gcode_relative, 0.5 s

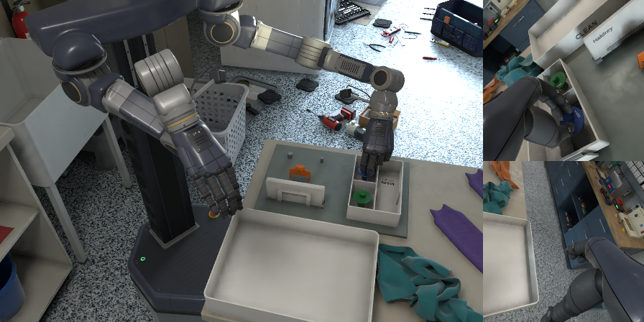R 589 -180 335, 0 0 -100, 100 0 0, 96, tips 15 -12 123, 21 106 124, 4 106 125, -13 107 122, -28 104 102. L 575 312 67, 1 -3 -100, -58 81 -3, 10, tips 15 -34 124, 24 -60 125, 7 -57 125, -10 -43 56, -22 -42 51. Base. Camera 1114 -493 970, -60 42 -68, 62 78 -6

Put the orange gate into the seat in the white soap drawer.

T1 G91 G1 X-0.3 Y0.0 Z0.2
T2 G91 G1 X-32.2 Y-34.0 Z28.5 A0.4 B-0.3 C0.0 S26.2
T2 M100 (thumb) -0.1 7.3 0.1
T2 M100 (index) 0.0 -5.9 -0.1
T2 M100 (middle) -0.3 -10.4 0.1
T2 M100 (ring) 0.3 0.5 5.0
T2 M100 (little) 0.6 3.0 4.7
